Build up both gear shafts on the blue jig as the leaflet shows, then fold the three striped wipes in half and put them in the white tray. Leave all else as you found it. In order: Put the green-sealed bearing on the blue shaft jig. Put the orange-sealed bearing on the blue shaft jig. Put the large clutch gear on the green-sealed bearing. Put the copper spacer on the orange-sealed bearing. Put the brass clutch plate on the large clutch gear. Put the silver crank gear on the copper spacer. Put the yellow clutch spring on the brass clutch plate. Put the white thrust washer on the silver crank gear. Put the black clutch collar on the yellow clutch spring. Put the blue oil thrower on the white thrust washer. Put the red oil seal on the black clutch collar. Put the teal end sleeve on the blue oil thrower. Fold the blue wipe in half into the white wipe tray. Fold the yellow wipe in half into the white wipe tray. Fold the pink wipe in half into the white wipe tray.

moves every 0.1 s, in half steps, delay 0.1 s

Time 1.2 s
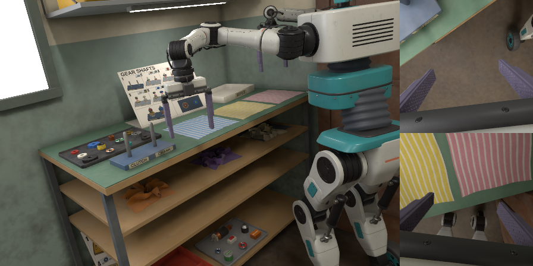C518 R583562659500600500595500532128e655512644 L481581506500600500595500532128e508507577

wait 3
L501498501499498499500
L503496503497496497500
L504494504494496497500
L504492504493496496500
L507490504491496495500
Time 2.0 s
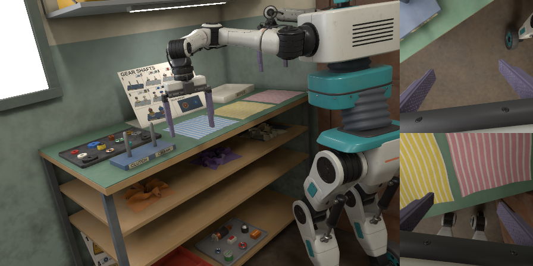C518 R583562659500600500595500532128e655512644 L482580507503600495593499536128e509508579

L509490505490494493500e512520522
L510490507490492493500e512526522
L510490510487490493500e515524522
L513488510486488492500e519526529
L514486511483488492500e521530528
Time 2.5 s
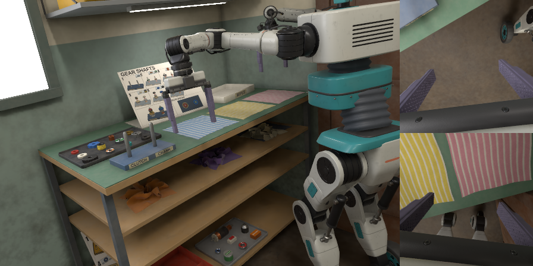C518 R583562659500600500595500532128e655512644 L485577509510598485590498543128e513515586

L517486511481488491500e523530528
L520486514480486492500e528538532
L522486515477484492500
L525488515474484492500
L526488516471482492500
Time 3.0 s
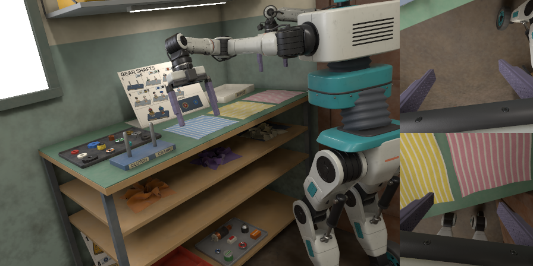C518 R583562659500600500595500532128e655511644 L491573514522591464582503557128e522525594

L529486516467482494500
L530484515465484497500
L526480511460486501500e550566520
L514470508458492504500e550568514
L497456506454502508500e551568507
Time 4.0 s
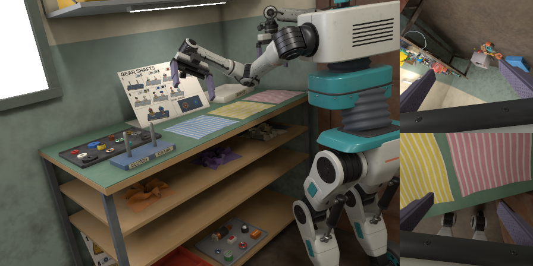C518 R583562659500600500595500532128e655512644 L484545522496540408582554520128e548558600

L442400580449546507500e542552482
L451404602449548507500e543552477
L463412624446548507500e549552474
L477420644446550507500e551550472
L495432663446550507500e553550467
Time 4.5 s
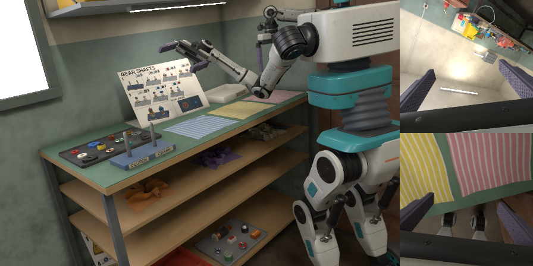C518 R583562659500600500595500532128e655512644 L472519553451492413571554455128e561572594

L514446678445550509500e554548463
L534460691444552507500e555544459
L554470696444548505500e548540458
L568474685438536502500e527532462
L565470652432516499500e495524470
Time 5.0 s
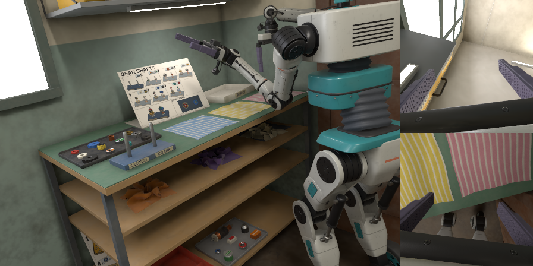C518 R583562659500600500595500532128e655512644 L484508605422453458538517409128e574583584

L550464607434494501500e465514481
L535462571438478502500e449506490
L524464553441470502500e440500493
L521466545442466503500e433498492
L524466542442462509500e425496487
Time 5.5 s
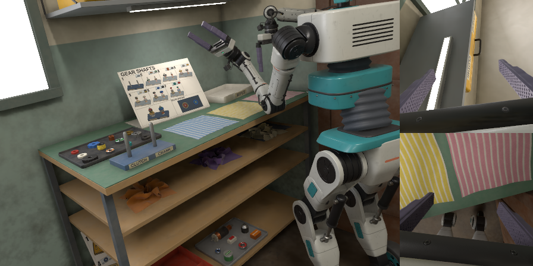C518 R583562659500600500595500532128e655512644 L494499626428434478555465424128e561584581

L527468539443460517500e413494476
L531474532451468526500e405494460
L535482522461480529500e404492448
L540490513468488534500e406488439
L543498513471492536500e410480435
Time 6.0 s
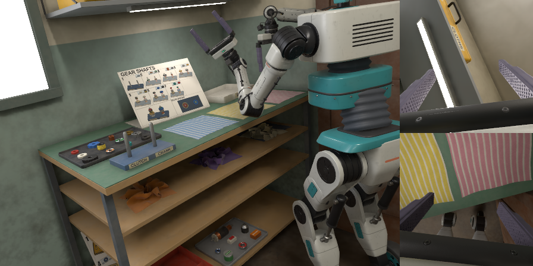C518 R583562659500600500595500532128e655512644 L504493634451413494581457460128e536582569

L543508513470490538500e413472432
L539520512469488536500e417464430
L533532509468490534500e423456430
L527542509467488535500e429448430
L520550505467486535500e434442430
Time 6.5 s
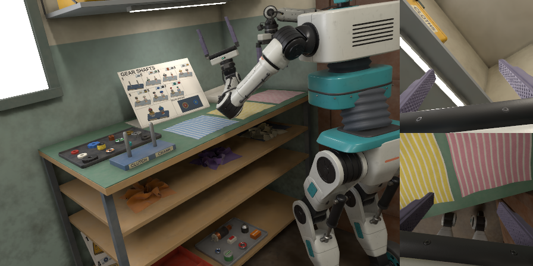C518 R583562659500600500595500532128e655512644 L514500637482404520596478480128e514571550

L516558504464486535500e440436430
L536566512459478549500e447428434
L587574530460464583500e459428453
L627582548471458607500e472444480
L629592555485458615500e483464501
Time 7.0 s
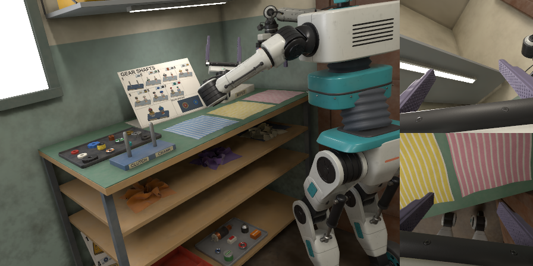C518 R583562659500600500595500532128e655512644 L532520643530421554592539507128e501553536

L609602556497460618500e489474509
L581614551505462617500e490474510
L551624548512464616500e492476509
L524622545518468615500e493480510
L500608538523474612500e492476506
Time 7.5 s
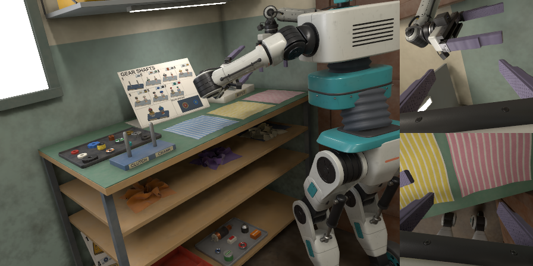C518 R583562659500600500595500532128e655512644 L551552657567476570500595533128e498547538

L488578527530484605500e492472506
L492542512535496594500
L506508497536508581500
L522484485536518570500
L532472472532526563500e494476500
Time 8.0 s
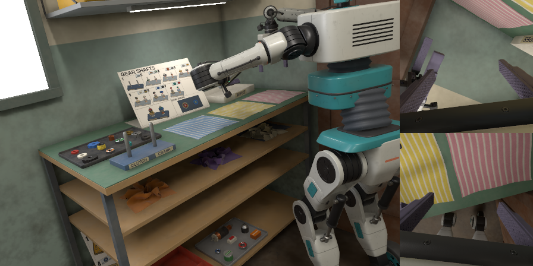C518 R583562659500600500595500532128e655512644 L552560658572514568433540562128e496540539

L534472464529530560500e496480499
L524478462527528559500e496478496
L513486466526526557500
L502492472524522559500
L488496478522518559500
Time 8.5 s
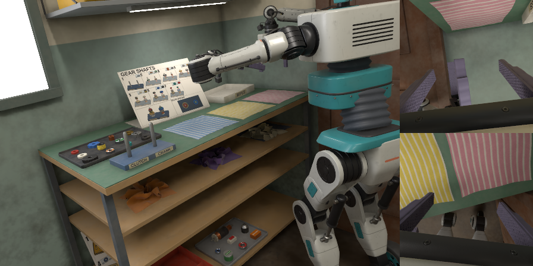C518 R583562659500600500595500532128e655512644 L557555650573537558442490580128e495533537

L475496482520514557500e498486496
L466496490520512557500
L457494496519508556500
L449484499517504555500
L445480500517500552500
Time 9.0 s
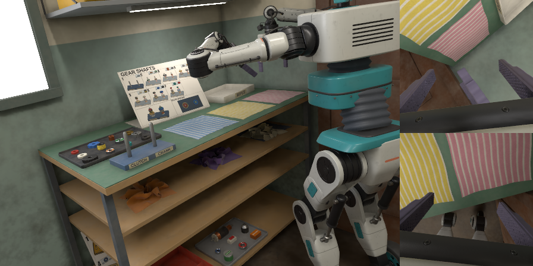C518 R583562659500600500595500532128e655512644 L546553647551561561467448579128e494528535

L442476503517498552500
L439472503516498550500
L442472503514498549500
L446480502513502551500
L452488499507504554500
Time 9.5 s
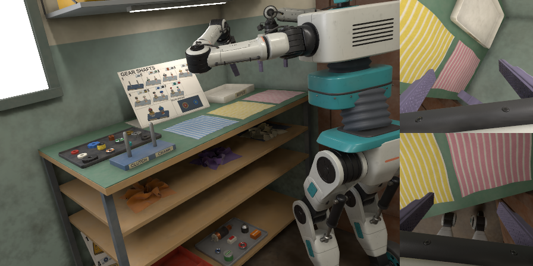C518 R583562659500600500595500532128e655512644 L529546648515569571502428569128e494525533

L459498494502508554500
L467508491497512555500
L471514490495516555500
L476518488490518554500
L480522486487518551500
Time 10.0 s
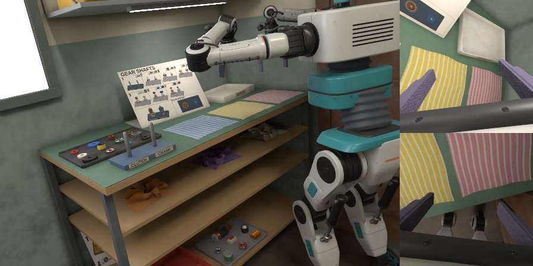C518 R583562659500600500595500532128e655512644 L521548645489572569543441568128e494524537

L484520488486518547500
L487516488487516543500
L488512489487514537500
L490512490487514534500
L491510492488512530500
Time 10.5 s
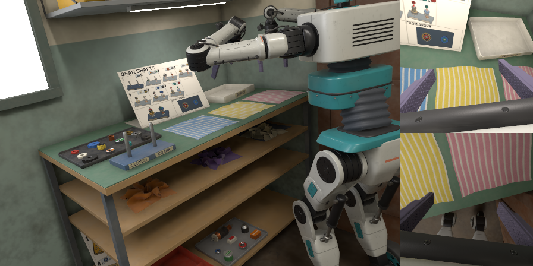C518 R583562659500600500595500532128e655512644 L517553642470572563572473565128e495524541

L494506492489510526500
L494504492491510522500
L494502495492508520500
L496502496493506516500
L497502497495504511500
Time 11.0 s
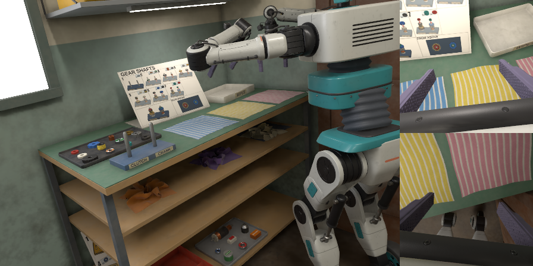C518 R583562659500600500595500532128e655512644 L516554640461570560580495559128e495525545

L497500497496504510500
L499500499
L500502497499502501500
hold
L500500500
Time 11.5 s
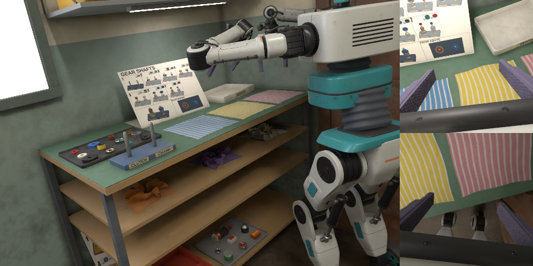C518 R583562659500600500595500532128e655512644 L515554640459570559582500557128e495525545

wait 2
B500500501
B500500504
B500500510
B500500516
B500500521
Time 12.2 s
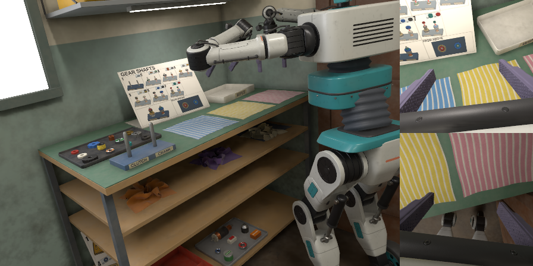C518 R580562658500600500594500535128e652512645 L513554636457570558580500560128e495525541

R499500499 L499500499 B500500526
B500500532
B500500538
L499500499500498500500 B500500543
B500500547
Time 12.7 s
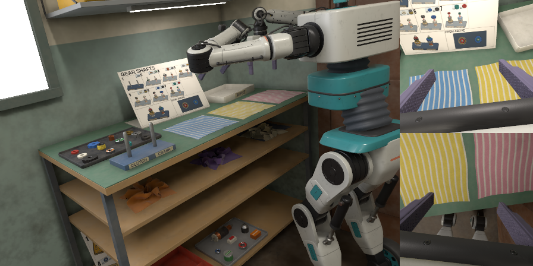C518 R565562650500600500588500547128e638512646 L501554619450570551571500570128e496524523

B500500552
B500500557
R499500499 B500500561
B500500564
L500500497 B500500567
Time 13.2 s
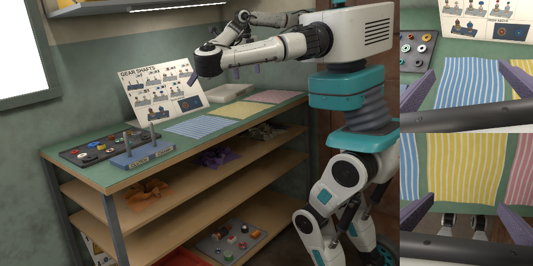C518 R542562632500600500576500565128e615512644 L487554588439569539554500584128e504524493

B500500571
B500500574
B500500576
B500500578
B500500580
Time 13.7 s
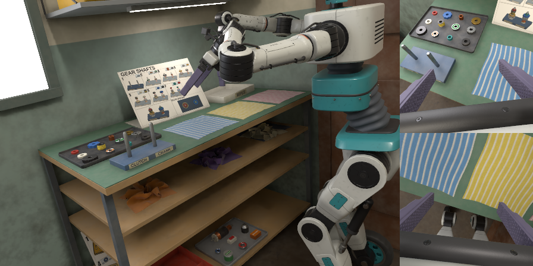C518 R521562602500600500554500584128e586512635 L480554544431569520527500596128e524524457

R499500499 B500500582
B500500583
B500500583
B500500583
B500500583
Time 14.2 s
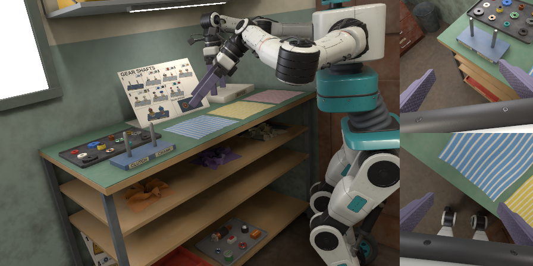C518 R508562563500600500524500597128e559512615 L488554495428569497495500600128e557524427

B500500583
B500500582
B500500580
B500500579
B500500577
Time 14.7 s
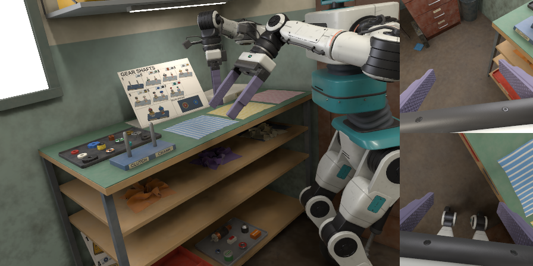C518 R508562519500600500490500599128e540512588 L513554449434569473461500592128e597524409

B500500574
B500500571
B500500568
B500500564
B500500560
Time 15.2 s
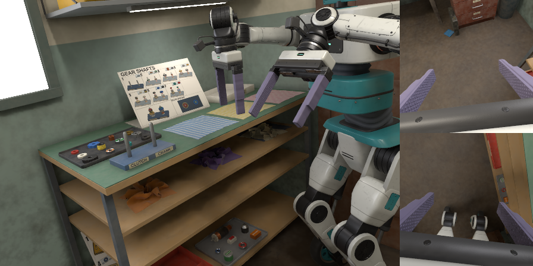C518 R518562490500600500466500594128e532512561 L539554422442569457440500580128e634524404

L499500501 B500500556
R499500501 B500500552
B500500548
B500500543
B500500537
